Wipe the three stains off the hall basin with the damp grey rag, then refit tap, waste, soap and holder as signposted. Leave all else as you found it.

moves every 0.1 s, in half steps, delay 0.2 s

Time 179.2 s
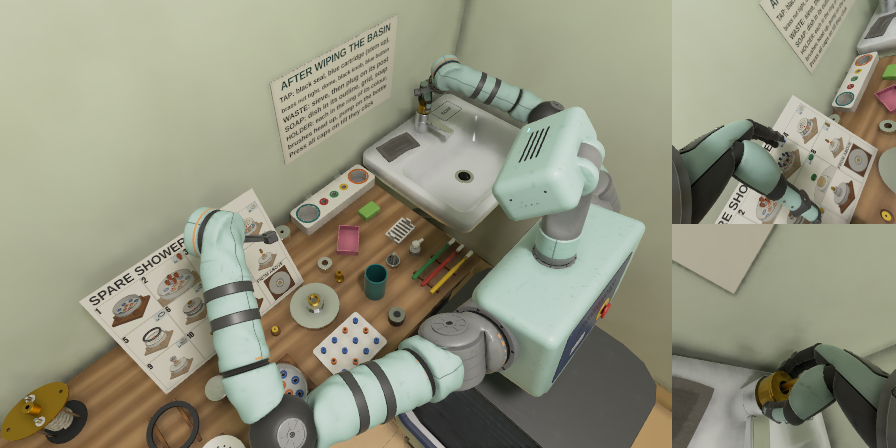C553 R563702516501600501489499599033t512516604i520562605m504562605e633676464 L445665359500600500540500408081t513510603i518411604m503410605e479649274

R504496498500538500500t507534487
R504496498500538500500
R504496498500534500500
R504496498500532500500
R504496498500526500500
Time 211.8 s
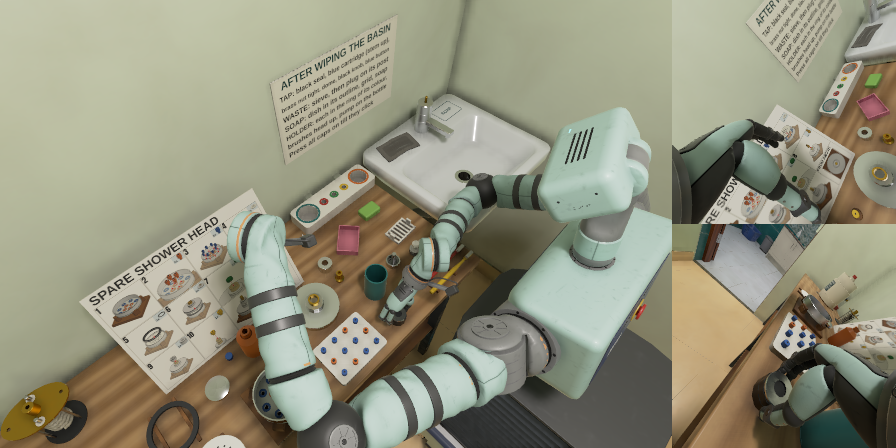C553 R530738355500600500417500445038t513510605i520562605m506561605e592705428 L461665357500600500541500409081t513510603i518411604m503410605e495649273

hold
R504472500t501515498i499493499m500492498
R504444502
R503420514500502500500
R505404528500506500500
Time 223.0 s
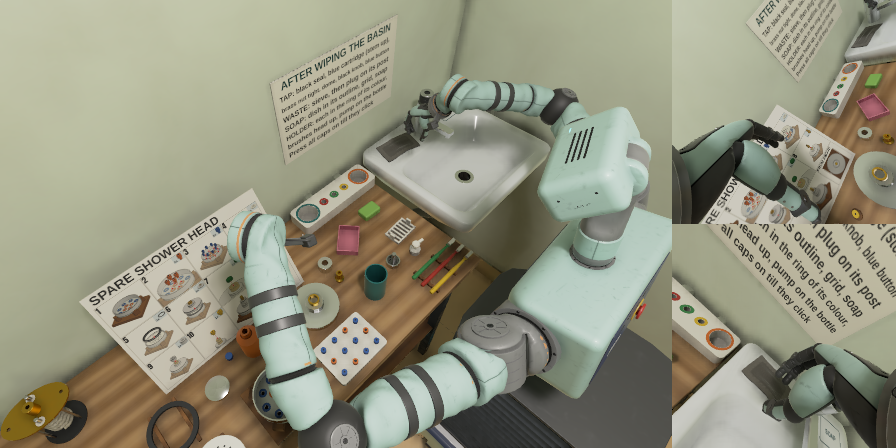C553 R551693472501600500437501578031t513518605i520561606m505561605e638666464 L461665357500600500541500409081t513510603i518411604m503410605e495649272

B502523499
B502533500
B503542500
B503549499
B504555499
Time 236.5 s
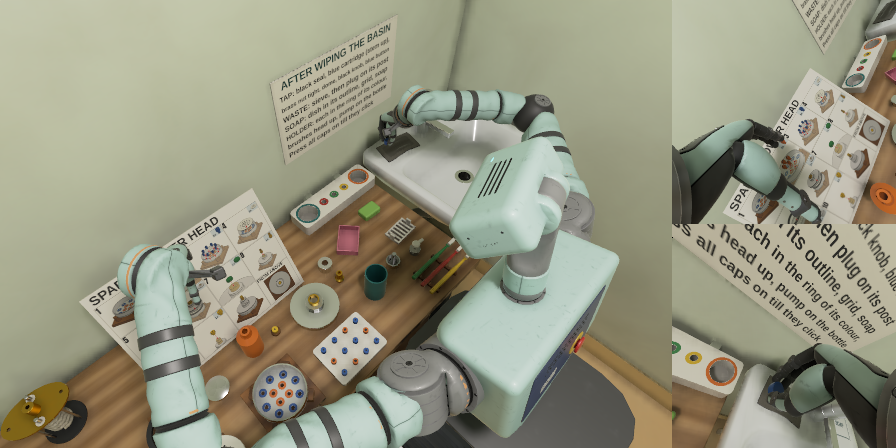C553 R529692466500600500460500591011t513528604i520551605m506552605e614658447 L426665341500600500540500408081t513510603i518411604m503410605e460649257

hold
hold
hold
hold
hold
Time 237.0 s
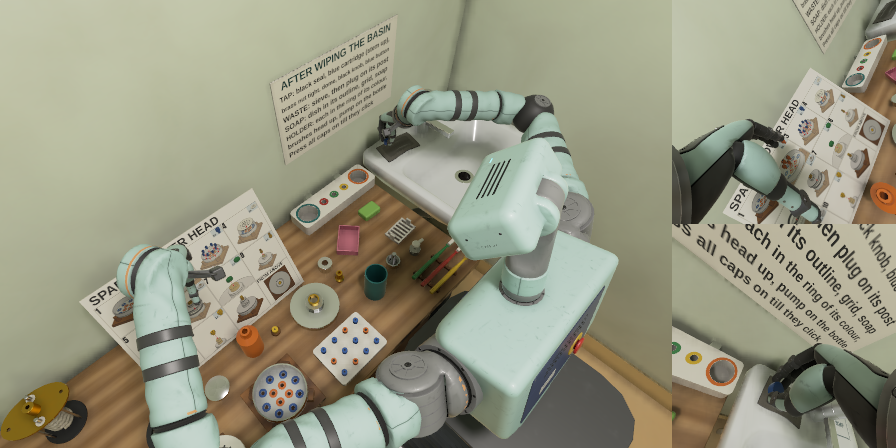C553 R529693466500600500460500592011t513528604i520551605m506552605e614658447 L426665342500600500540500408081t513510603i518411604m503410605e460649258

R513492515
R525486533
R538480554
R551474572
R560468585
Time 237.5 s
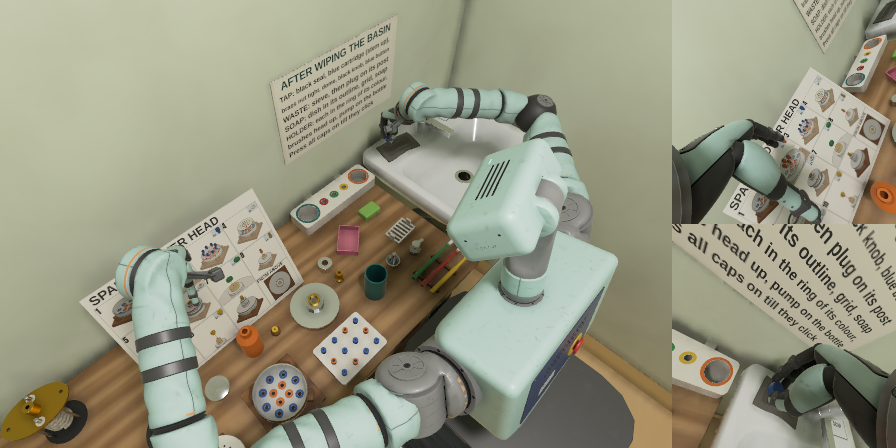C553 R531691470500600500460500591011t513528604i520551605m506552605e616658447 L426665342500600500540500408081t513510603i518411604m503410605e460649257

R564466593
R566466595
R566466593
R564470591
R558472587
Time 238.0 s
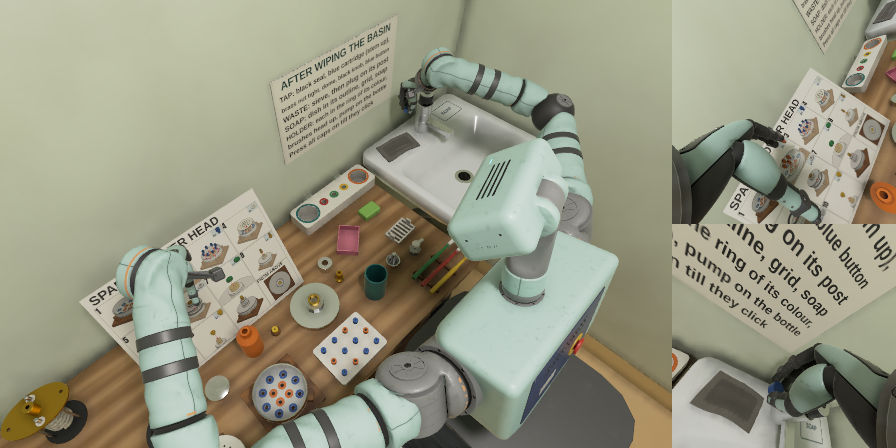C553 R549683496500600499459501591011t513528604i520551605m506552605e626656445 L426665342500600500540500408081t513510603i518411604m503410605e460649257

R549480570
R536488552
R523496531
R511502515
hold
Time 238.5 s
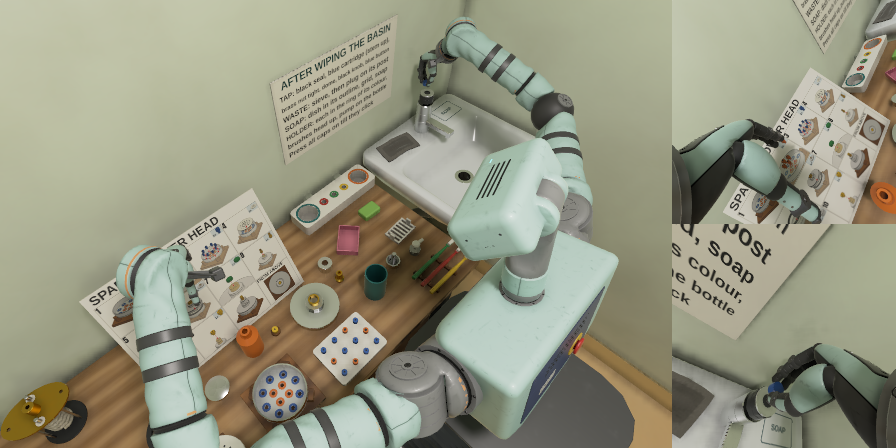C553 R562678516500600499460501591011t513528604i520551605m506552605e623657446 L426665342500600500540500408081t513510603i518411604m503410605e460649257

R502498498
hold
hold
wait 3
R504512496
R506526496
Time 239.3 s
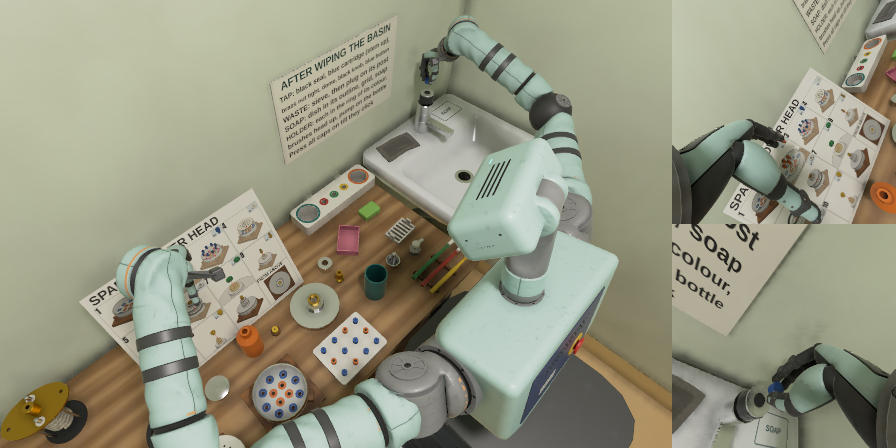C553 R563679517500600500460500591011t513528604i520551605m506552605e623657446 L426665342500600500540500408081t513510603i518411604m503410605e460649257

R506530496
R504528494
R502520496
R504512498
R502504498
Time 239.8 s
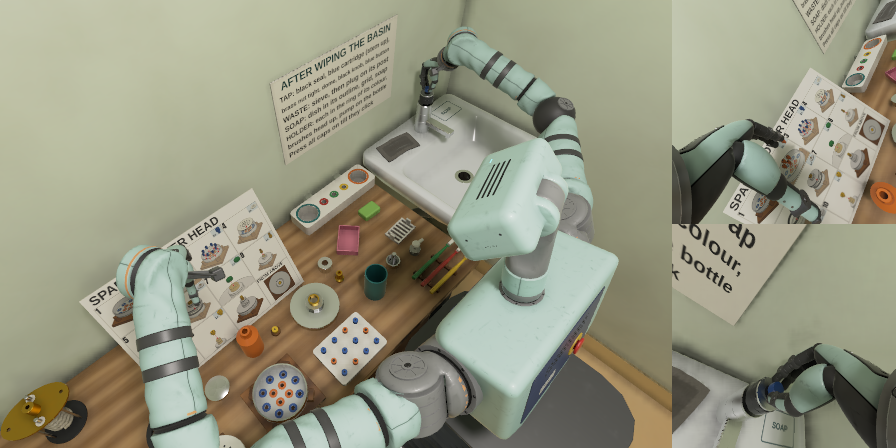C553 R564686516500600500460500592011t513528604i520551605m506552605e626660446 L426665342500600500540500408081t513510603i518411604m503410605e460649257

hold
hold
Rt501505499i499497499m500497499
Rt500499500i500499500m500499500
Ri500501500m500501500
Rt500499500i500502500m500502500
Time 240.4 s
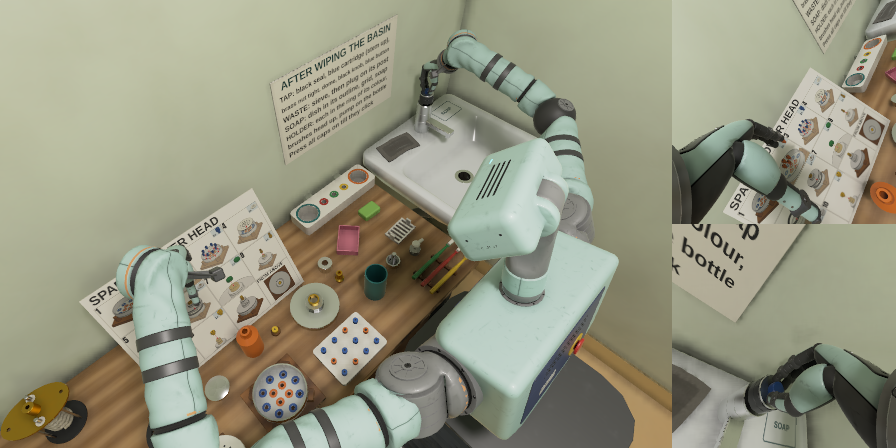C553 R564687516500600500460500592012t513527604i520551605m506552605e627660446 L426665342500600500540500408081t513510603i518411604m503410605e460649258

Rt500498500i500503500m500503500
Rt500497500i500504500m500503500
Rt500494500i500507500m500505500
Rt500494500i500507500
Ri500506500
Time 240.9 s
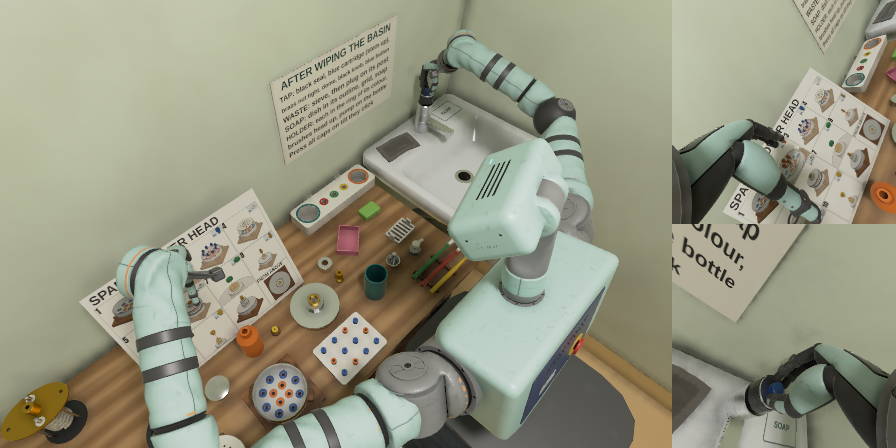C553 R564687516500600500460500592017t513525604i520554605m506555605e627660446 L426665342500600500540500408081t513510603i518411604m503410605e460649258

Rt500499500i500504500
Ri500503500
Ri500499500
R502496498i500498500
Ri500497500m499502501
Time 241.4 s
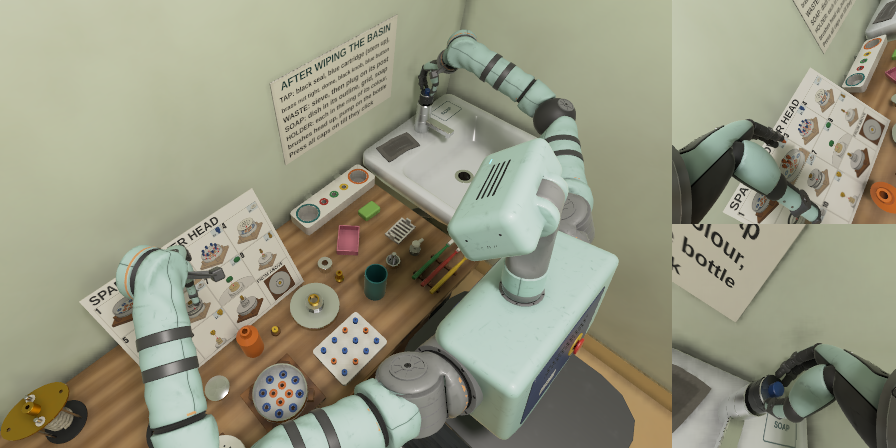C553 R564687516500600500460500592027t513520604i520561605m506558605e627660446 L426665342500600500540500408081t513510603i518411604m503410605e460649258

R502488498
R502476498m500501500
R498476508m500499500
R491486528
R491498530m500499500
R495502514
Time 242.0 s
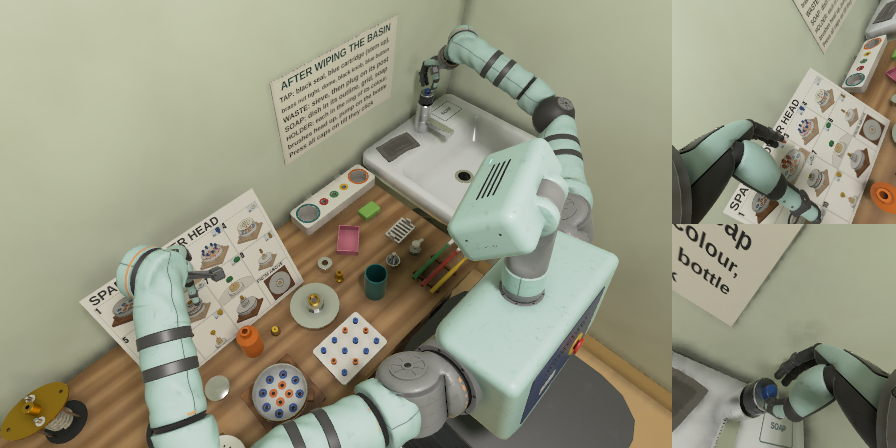C553 R563684518500600500460500592026t513520604i520558605m505559605e622659446 L427664342500600500540500408081t513510603i518411604m503410605e460649257

R500504502
R504508498
R504514498
R504520502
R502522504
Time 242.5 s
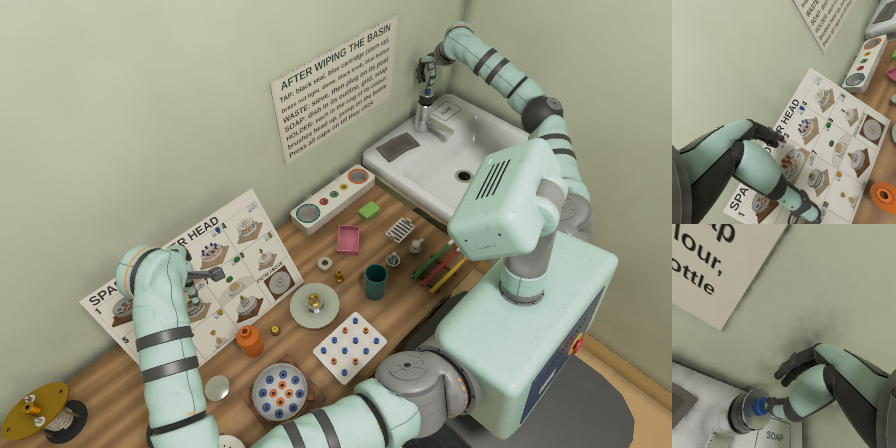C553 R562685521500600500460500592025t513521604i520558605m505558605e620660447 L426664342500600500540500408081t513510603i518411604m503410605e460649257

Rt499498501
R502522506
R504524506t499498502
Rt499497502
hold
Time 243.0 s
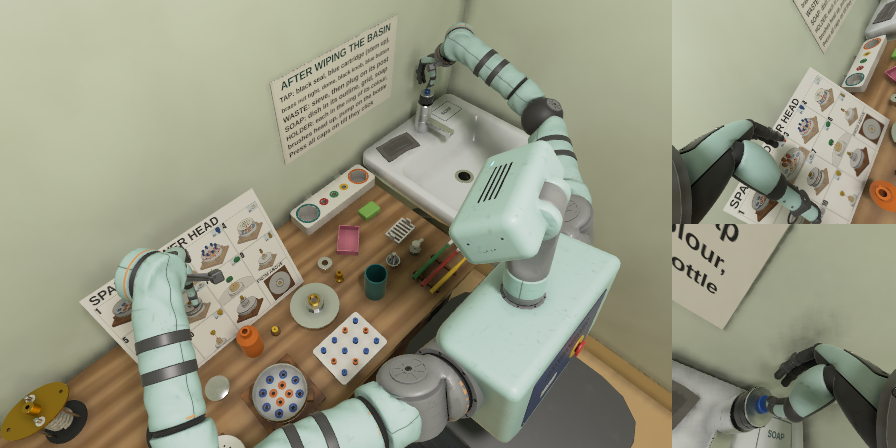C553 R562685521500600500460500591023t513522604i520558605m505558605e619660447 L426665341500600500540500408081t513510603i518411604m503410605e460649258

Rt499495501
Rt499495501
Rt499494501
R502512504t499488501i500506500m500505500
R502492502t499485501i500507500m500507500
R502476492502496500500t499484501
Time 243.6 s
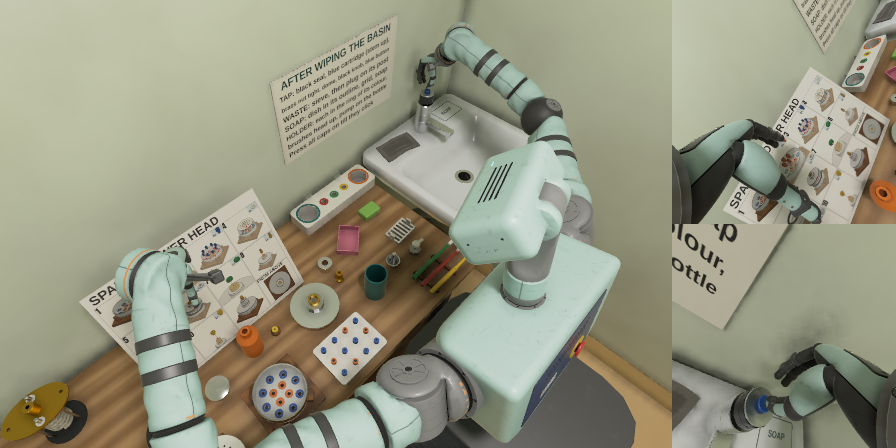C553 R562685521500600499460501592023t513523604i520558605m505558605e619660447 L426665341500600500540500408081t513510603i518411604m503410605e460649258

R503466474502488502500t499490500
R502472452502476502500t500501500
R499490432500464500500t501505499
R497510422500456500500
R496522420498452500500e555500484
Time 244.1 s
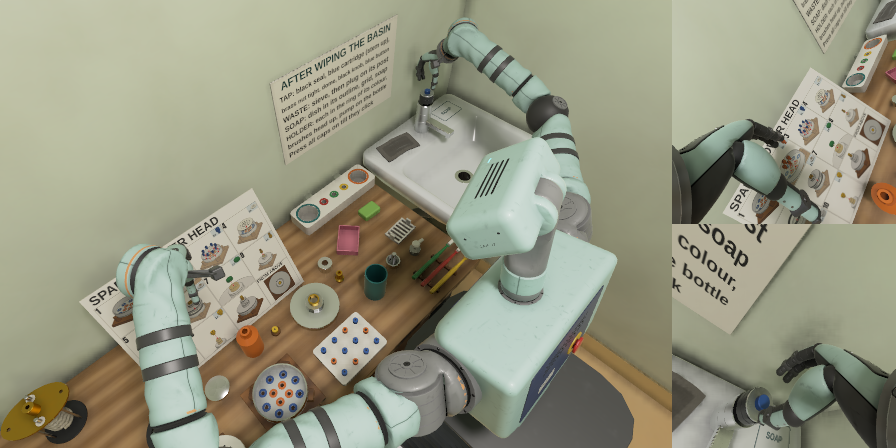C553 R562681517499600500451500587045t512508605i520565605m505565605e624659446 L426664342500600500540500408081t513510603i518411604m503410605e460649257

R496526420498452500500t500501500
R498530418498452502500
R498534420498452502500
R497538422498454500500
R497542434498460500500
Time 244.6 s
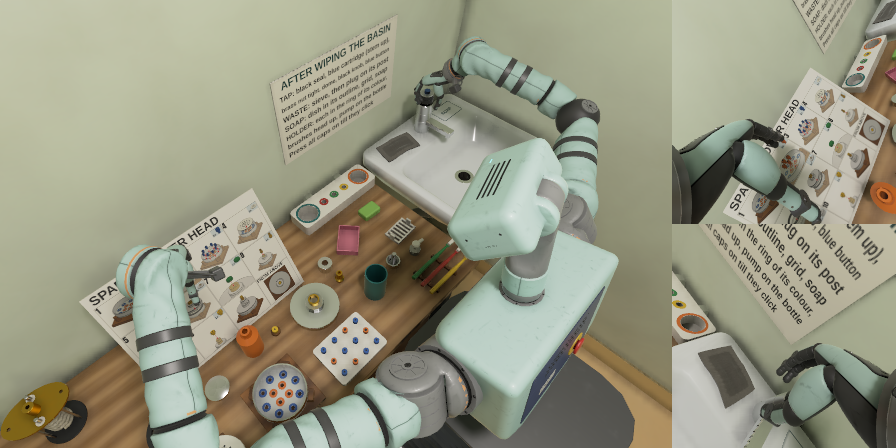C553 R561687493500600501416499555040t513513604i520565605m505565605e642658440 L426664342500600500540500408081t513510603i518411604m503410605e460649258

R498542450498470500500
R499536470498482500500
R501526486498492500500
R500516494
hold
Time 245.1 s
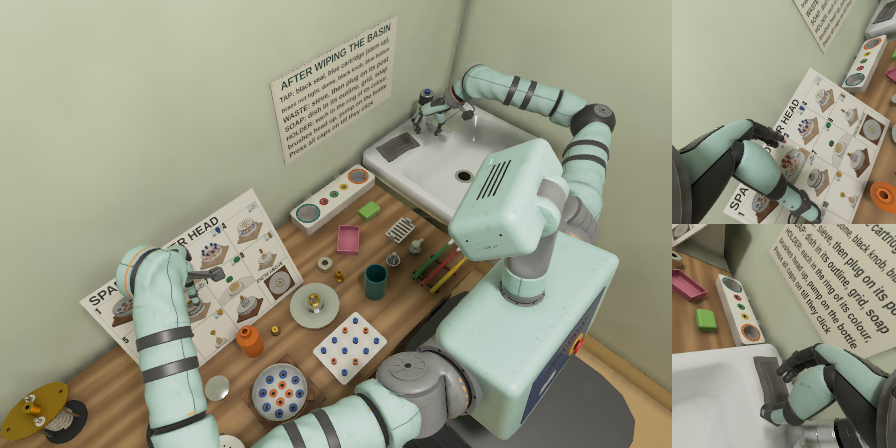C553 R560698479500600500404500529040t513513604i520565605m505565605e646660438 L426665342500600500540500408081t513510603i518411604m503410605e460649258

hold
hold
B500503500
B498513500
R500496496 B496527501
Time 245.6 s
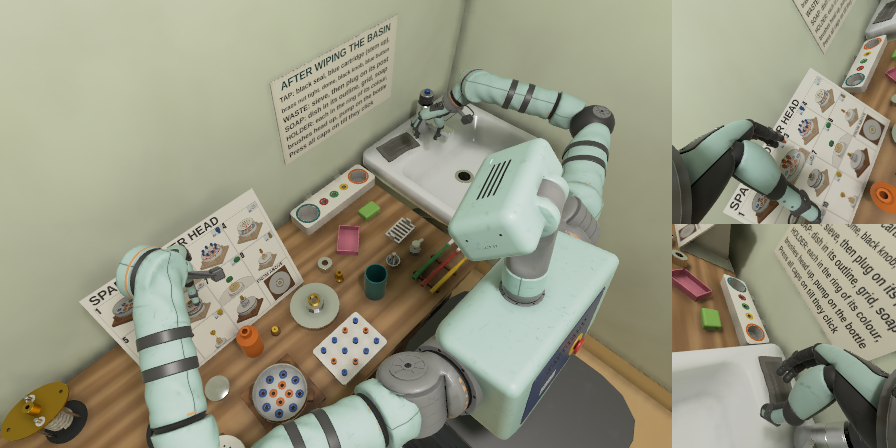C553 R560700479500600500404500529040t513513604i520565605m505565605e646660438 L426664342500600500540500408081t513510603i518411604m503410605e460649257

B495540501
B494551501
B493557501
B493559501
B493556501
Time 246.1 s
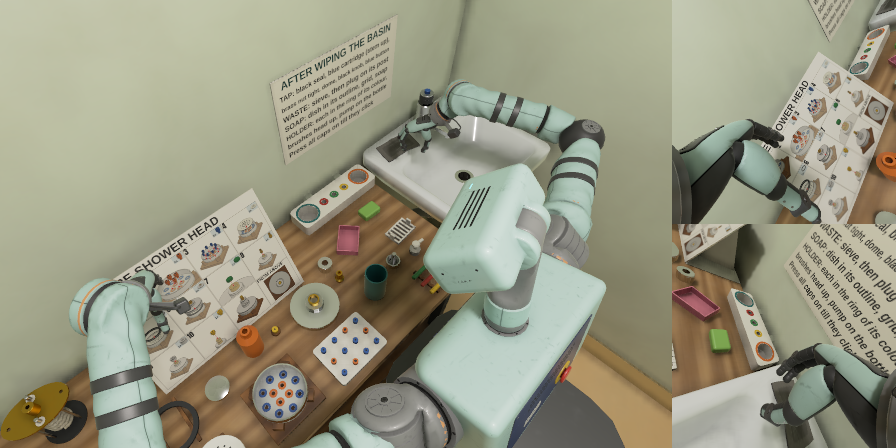C553 R544700460500600500404500528040t513513604i520565605m505565605e631660420 L411665323500600500540500408081t513510603i518411604m503410605e445649239

B493551501
B494542501
B496530501
B498516501
hold
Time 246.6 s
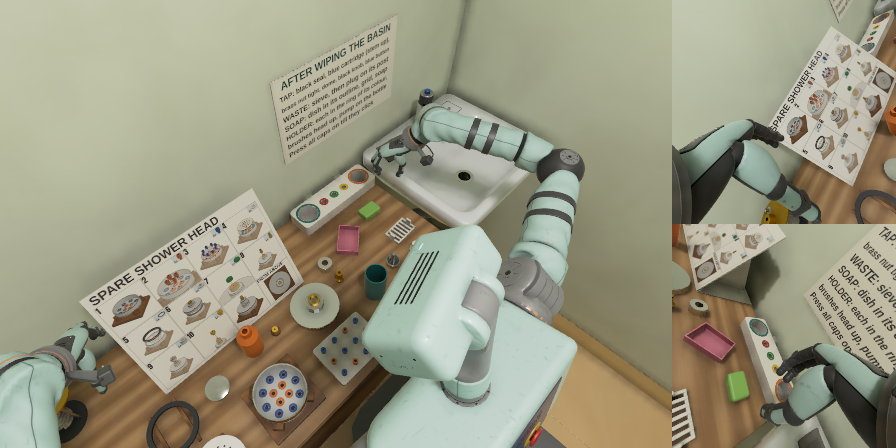C553 R527699440501600500404500528040t513513604i520565605m505565605e615660401 L395665302500600500540500409081t513510603i518411604m503410605e429649219

hold
hold
hold
hold
hold
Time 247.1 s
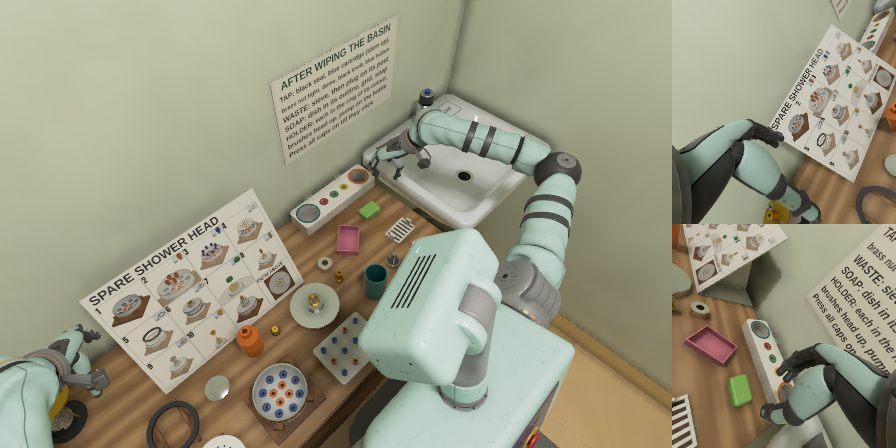C553 R527700440500600499404500528040t513513604i520565605m505565605e614660400 L395664303500600500541500409081t513510603i518411604m503410605e429649218

hold
hold
hold
hold
R503502484500492500500
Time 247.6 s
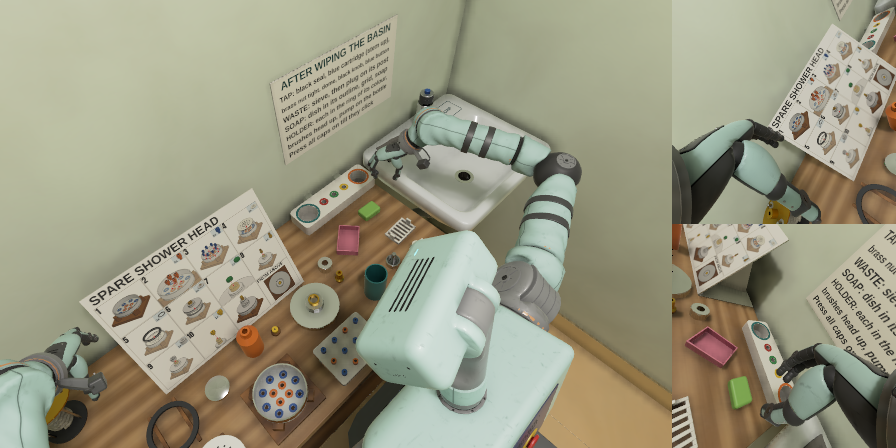C553 R527700440500600500404500528040t513513604i520565605m505565605e614660400 L395665302500600500541500409081t513510603i518411604m503410605e429649218

R503508470500484500500
R506516452500474500500
R509522434500462500500
R511528424500456500500
R512532418500454500500
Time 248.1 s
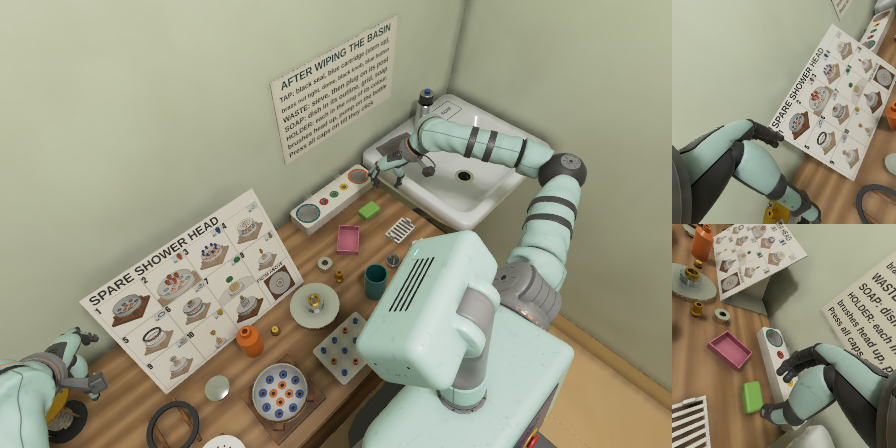C553 R528704430500600500400500509040t513513604i520565605m505565605e617660398 L395665302500600500541500409081t513510603i518411604m503410605e429649218

R512532416498452500500
R512534416498450500500
R510536418498452500500
R509538422498456500500
R509536434500464500500
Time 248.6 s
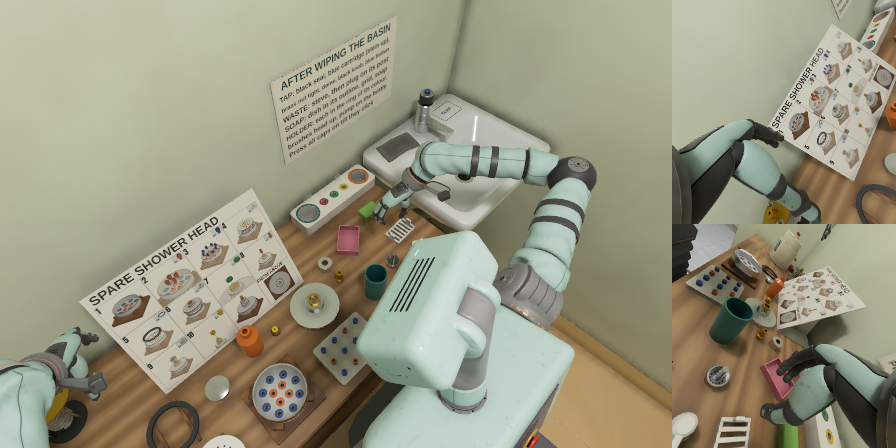C553 R530714408500600500407500464040t513513604i520565605m505565605e620661396 L395665302500600500541500409081t513510603i518411604m503410605e429649218

R508532452500472500500
R505524472498484500500
R503518486498492500500
R502510494
hold
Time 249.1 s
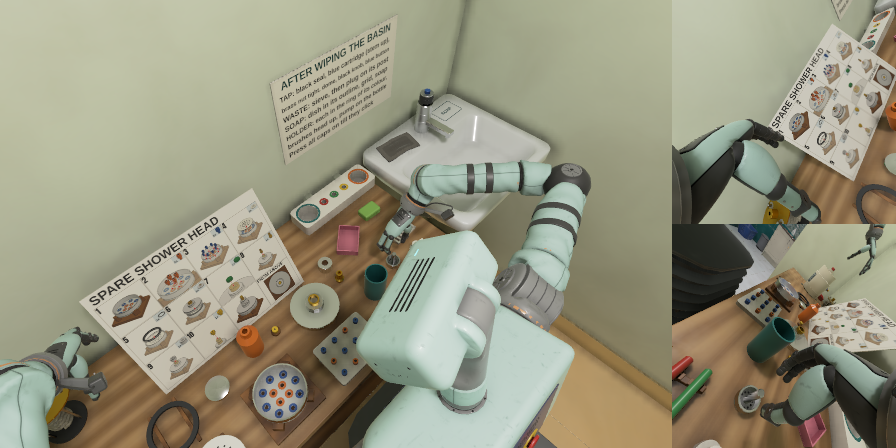C553 R531722397500600500416500445040t513513604i520565605m505565605e620666397 L395665302500600500541500409081t513510603i518411604m503410605e429649218

hold
R502496500
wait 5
R502512496t500505500i500495500m500495500
R502526496
R502530496i500495500m500495500
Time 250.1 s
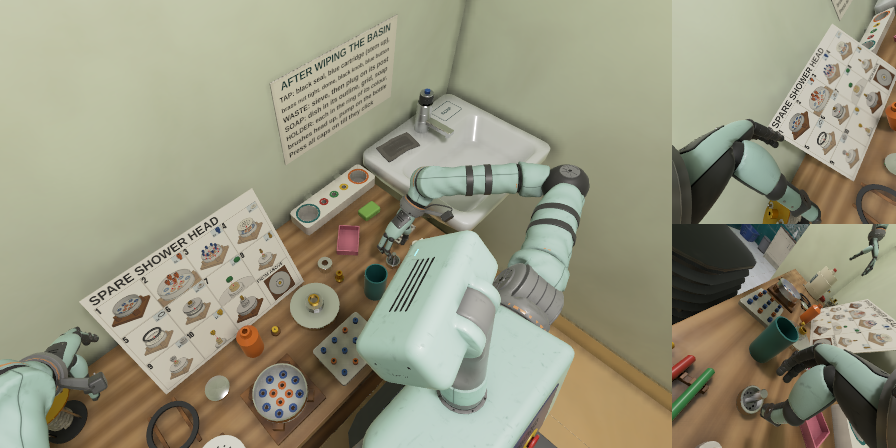C553 R531723397500600500417500444040t513513604i520565605m505565605e620667397 L395665302500600500541500409081t513510603i518411604m503410605e429649218

R502528498t500504500i500495500m500494500
R502520498t500504500i500496500m500495500
R502512498t500504500i500496500m500494500
R502504498t500504500i500495500m500494500
Rt500504500m500494500
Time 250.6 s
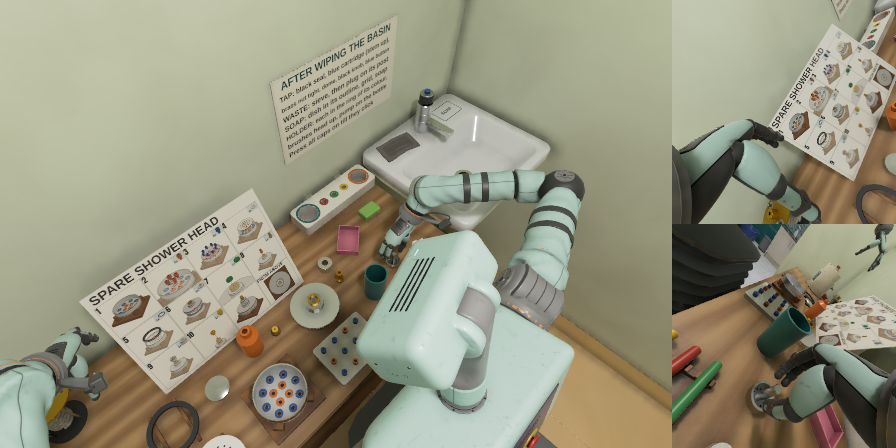C553 R532730396500600500417500444026t513519604i520557605m505557606e619672397 L395665302500600500541500409081t513510603i518411604m503410605e429649218

Rt500504500i500495500m500494500
Rt500504500i500495500m500494500
Rt500505500i500495500m500494500
Rt500505500i500495500m500494500
Rt500505500i500495500m500495499
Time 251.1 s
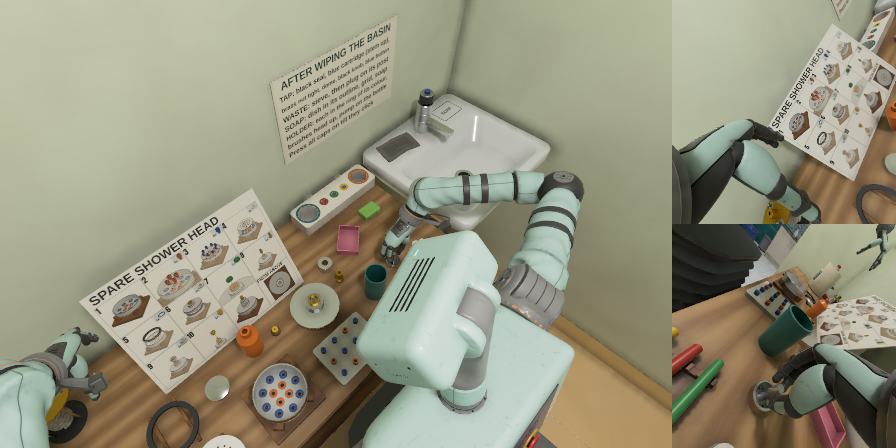C553 R532731396500600500417500444012t513525605i520551605m505548606e619672397 L395665302500600500541500409081t513510603i518411604m503410605e429649218

Rt499500500i500495500m500499499
Rt500503499i500498500m500497499
Rt500508498i499498499m500495498
Rt501510497
hold
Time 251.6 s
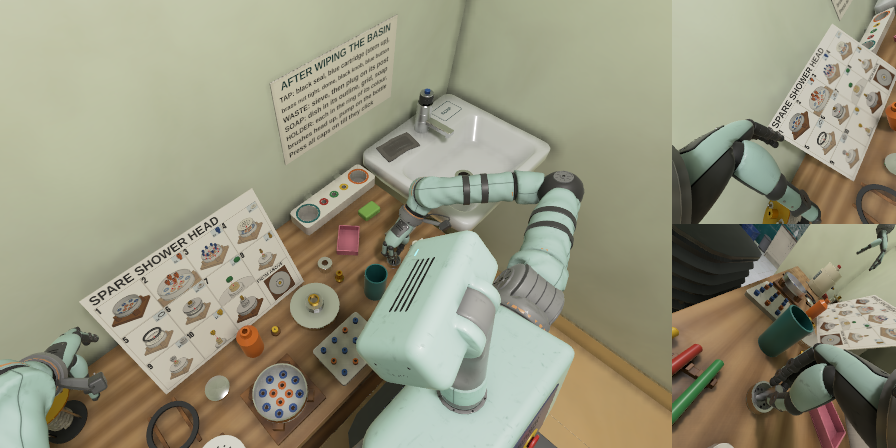C553 R532731396500600500417500444006t513526605i521545606m505545606e619672397 L395665302500600500541500409081t513510603i518411604m503410605e429649218

Ri499497499
Rt500508498
Ri499496498
hold
hold
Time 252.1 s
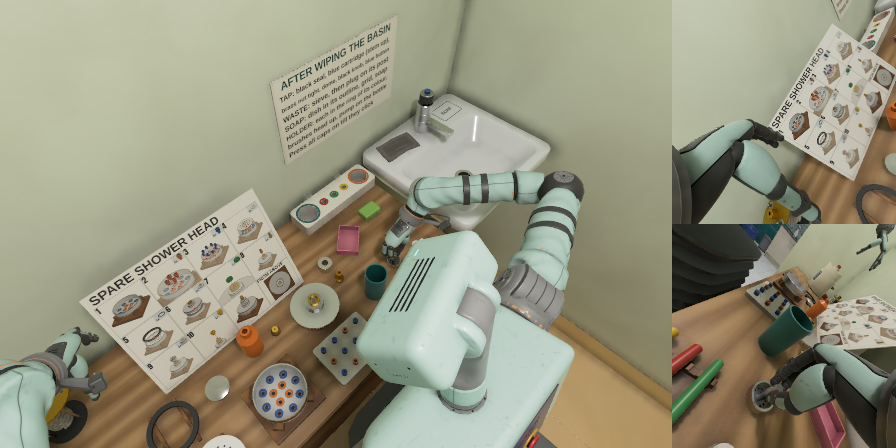C553 R532731396500600500417500444005t514528605i520546606m506544606e619672397 L395665302500600500541500409081t513510603i518411604m503410605e429649218

R502474498
R502446500500502500500
R504420508500506500500
R509406520500512500500
R516410537500522500500
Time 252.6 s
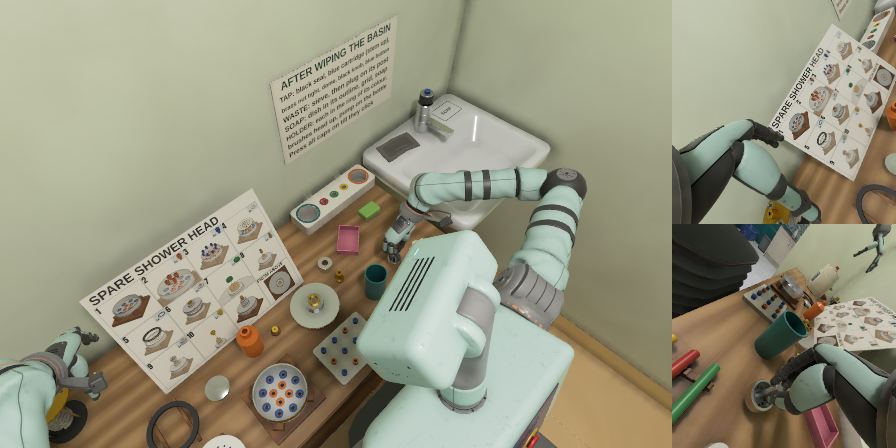C553 R532724396500600500416500445005t514528605i520546605m506544606e620665397 L395665302500600500541500409081t513510603i518411604m503410605e429649218

R524424553500532500500t500509497m499495497
R529446565498538500500t500510497m499494497
R531466573498544500500t500511497
R533482578500546500500i499495498
R533494578502546500500t499510497
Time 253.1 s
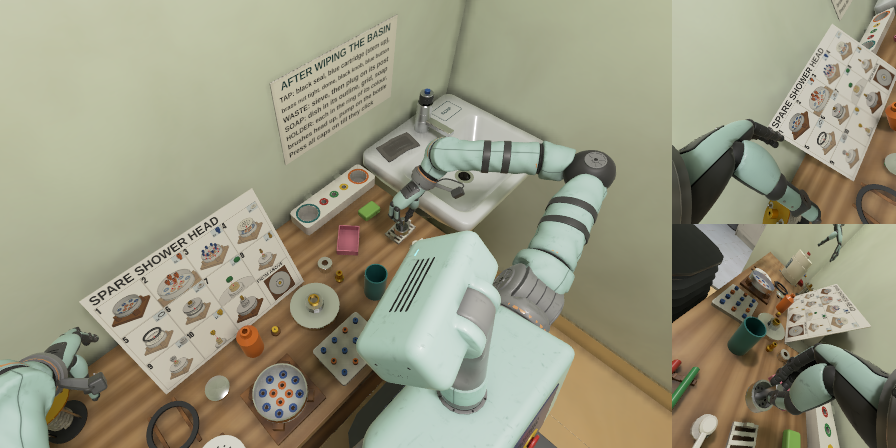C553 R537704410500600499405500470004t514529605i520546605m505544606e624648390 L395665302500600500541500409081t513510603i518411604m503410605e429649218

R533502578502546500500
R535506578502544500500
R541508576502544500500
R545510576502544500500
R551510576500542500500
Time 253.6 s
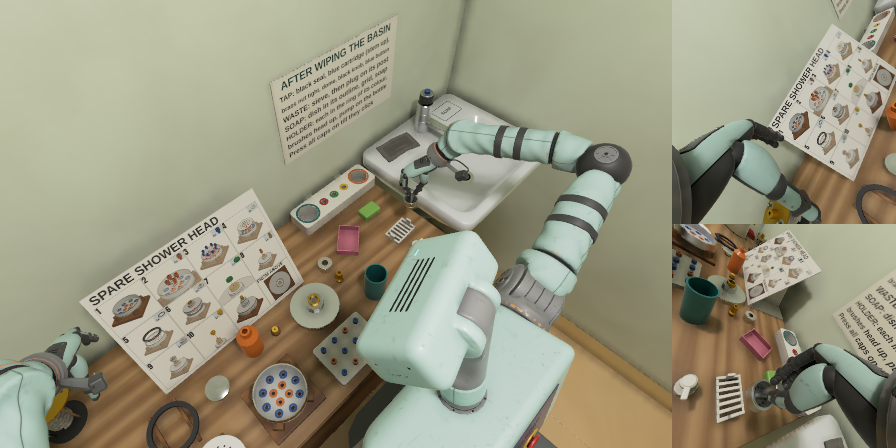C553 R545704430500600499400500509004t514529605i521546605m505543606e625644388 L395665302500600500541500409081t513510603i518411604m503410605e429649218

R557510577500538498500
R565512575502536498500
R571512573502534500500
R579512572502530500500
R587514568502526498500
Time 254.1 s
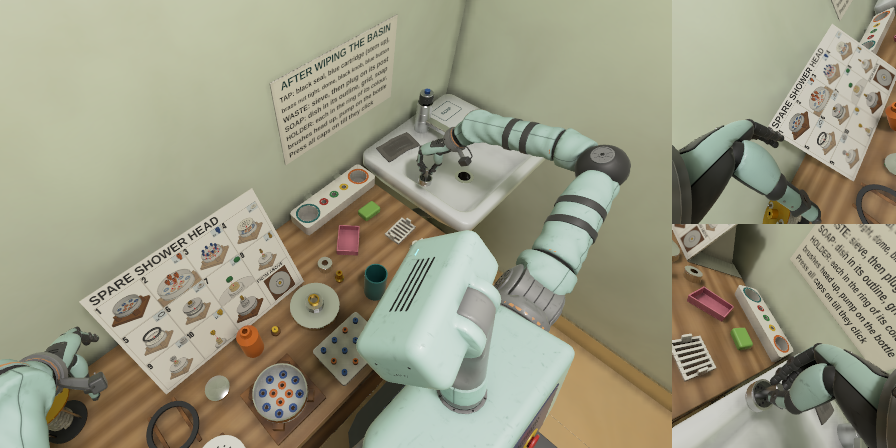C553 R561707454499600499413500549004t514529605i521546605m505543606e625646388 L395665302500600500541500409081t513510603i518411604m503410605e429649218

R593516564500522498500
R597520562500518498500
R596528558502516498500
R586538552502516498500
R562546537500512498500e485556521
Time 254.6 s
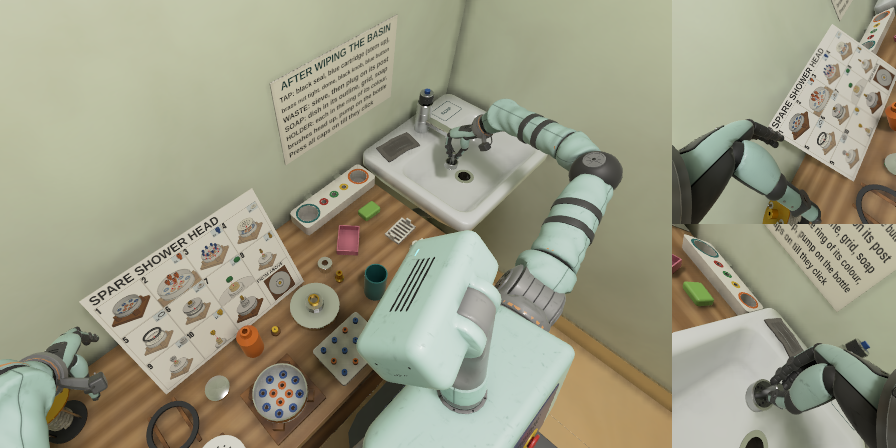C553 R585712473499600499426500567004t514529605i521546605m505543606e625655391 L395665302500600500541500409081t513510603i518411604m503410605e429649218

R539546522500506498500
R518536509
R506522500
R502508496t499508497m500496498
R500500496500502500500t499507498i498496499m500497499
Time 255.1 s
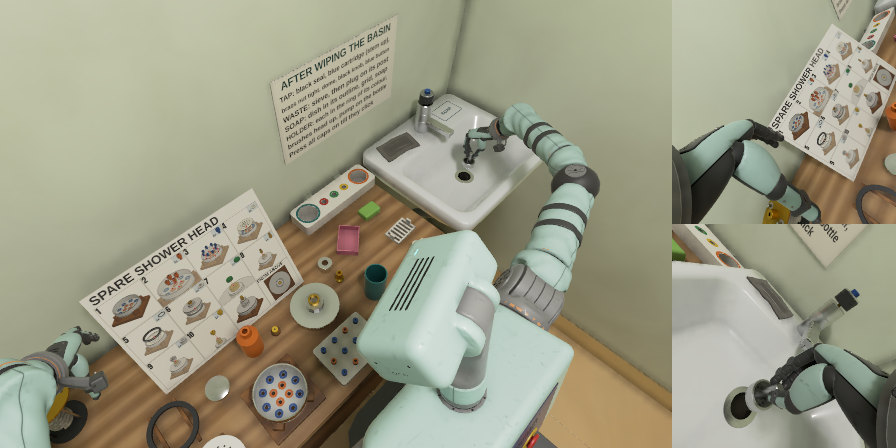C553 R598723481499600499431500572004t514529605i521546605m505543606e623666395 L395665302500600500541500409081t513510603i518411604m503410605e429649218

hold
Rt499507498
hold
hold
hold
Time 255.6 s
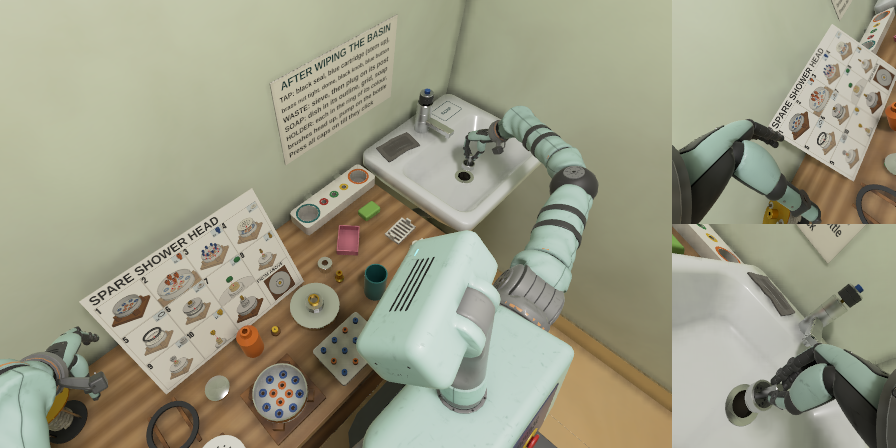C553 R598724481499600499431500573005t513529605i520547606m506544606e623666395 L395664302500600500541500409081t513510603i518411604m503410605e429649218

hold
R500496496
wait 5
R500510496502500498500
R500524496504500498500
R500530498504500498500
R500530498
R500528498502500498500
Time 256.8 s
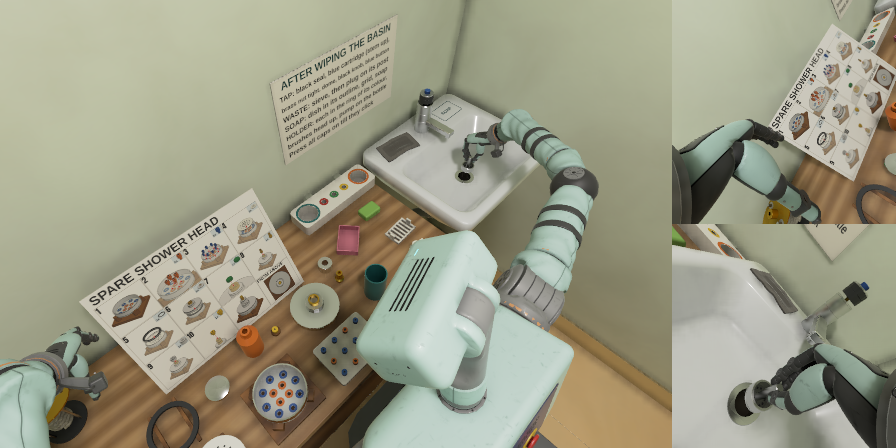C553 R598728481501600501431500573005t513529605i520547606m506544606e623668395 L395665302500600500541500409081t513510603i518411604m503410605e429649218

R500526498
R500518496502500500500
R500510496
R502504498
hold
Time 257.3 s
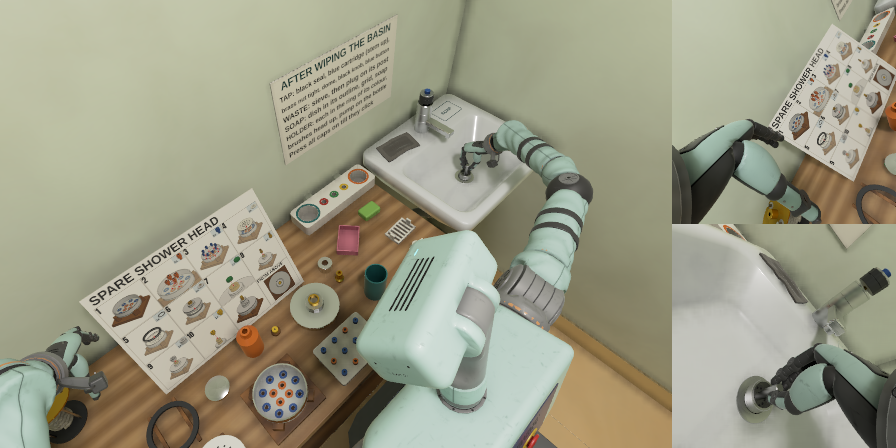C553 R598735481501600502431499573005t513529605i520547606m505544606e623672395 L395665302500600500541500409081t513510603i518411604m503410605e429649218

R500498496t499508497i499495498m500496498
Rt499509497i499494498
Rt499510497
R500496496
R500480496
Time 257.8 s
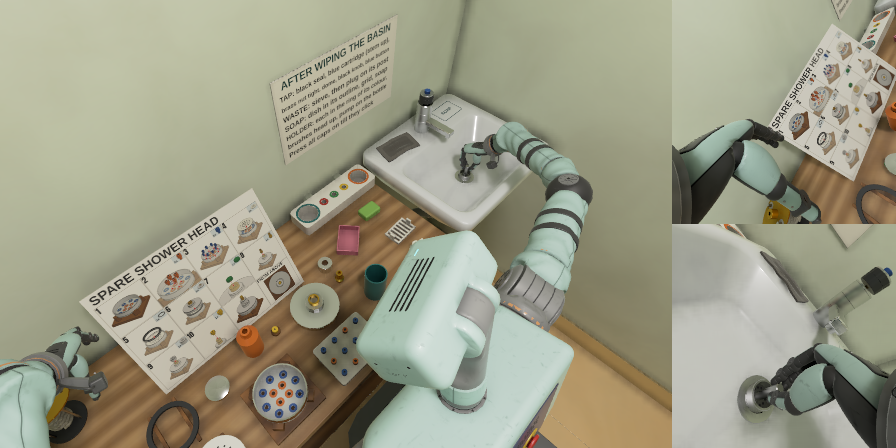C553 R598736481501600503431499573004t513528604i520546605m506544606e623672395 L395665302500600500541500409081t513510603i518411604m503410605e428649218

R502462496
R502452496t499508498i499495498
R500452498t499507498i499496498m499497498
R500460498
R500472496t500507498
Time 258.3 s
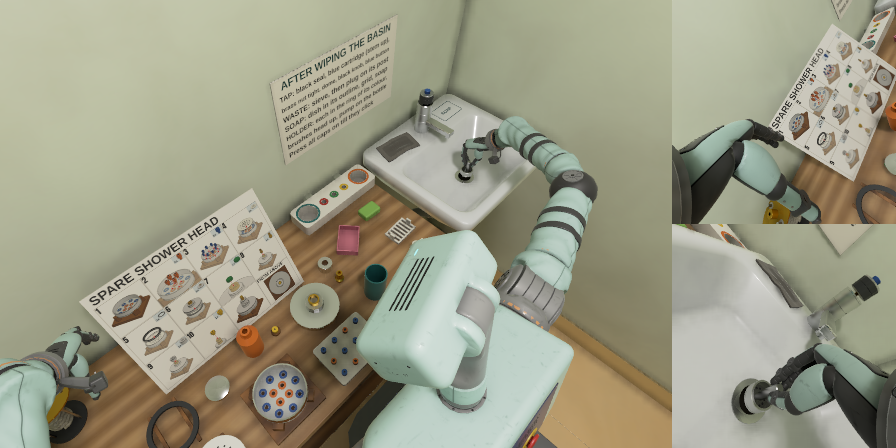C553 R598729481502600503431499573004t513529605i520546606m506544606e624668394 L395664302500600500541500409081t513510603i518411604m503410605e429649218

R500484496
hold
hold
hold
hold
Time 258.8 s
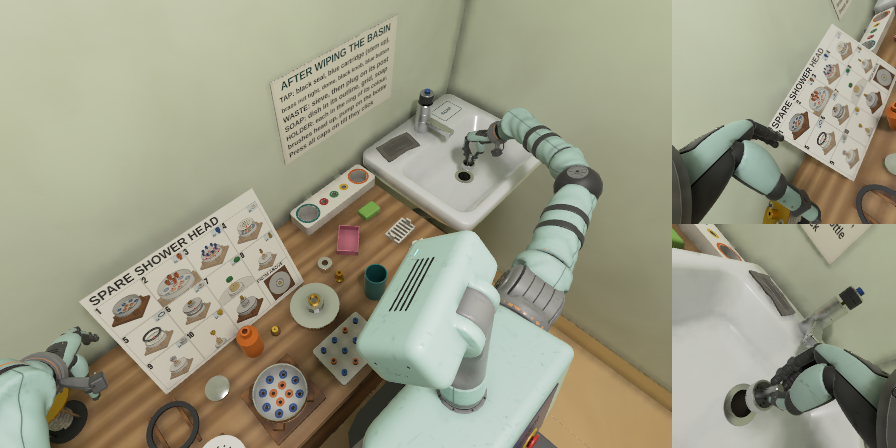C553 R598724481501600502431499573004t512528605i520546605m505544606e624665394 L395664302500600500541500409081t513510603i518411604m503410605e429649218

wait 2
R500512498
R500528498502500498500
R500534496
R500532496502500500500
R500528498
R500524496502500500500
